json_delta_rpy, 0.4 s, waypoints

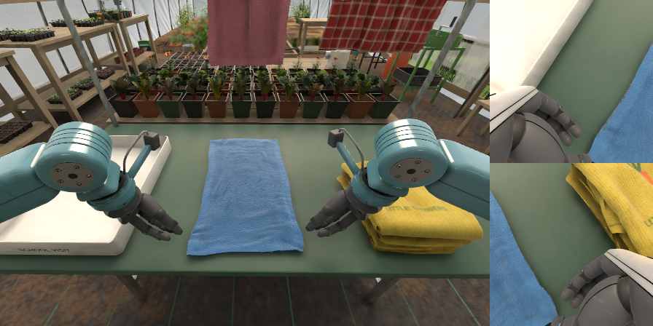R 450 -148 74, -10 65 -75, 32 -69 -65, 22, tips 15 28 124, 21 66 126, 4 66 125. L 441 148 74, -10 -65 -75, -32 -69 65, 23, tips 15 -28 124, 21 -65 125, 4 -66 125. Base. Head 0 40. Camera 207 0 448, 77 0 -64, 0 -100 0

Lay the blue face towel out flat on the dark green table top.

{"right": {"position": {"x": -1.3, "y": 3.4, "z": 8.7}, "rotation": {"roll": -8.2, "pitch": -5.7, "yaw": 15.5}, "grip": 0.24, "thumb": {"thumb_x": 0.0, "thumb_y": 0.1, "thumb_z": 0.0}, "index": {"index_x": 0.0, "index_y": -0.1, "index_z": 0.0}, "middle": {"middle_x": 0.0, "middle_y": 0.3, "middle_z": 0.0}}, "left": {"position": {"x": 0.9, "y": -3.5, "z": 8.5}, "rotation": {"roll": 8.1, "pitch": -5.8, "yaw": -14.9}, "grip": 0.24, "thumb": {"thumb_x": -0.2, "thumb_y": 0.1, "thumb_z": -0.2}, "index": {"index_x": 0.0, "index_y": 0.1, "index_z": 0.0}, "middle": {"middle_x": 0.1, "middle_y": 0.0, "middle_z": -0.4}}, "base": {"forward": 0.1, "left": 0.0, "turn_left": 0.0}}
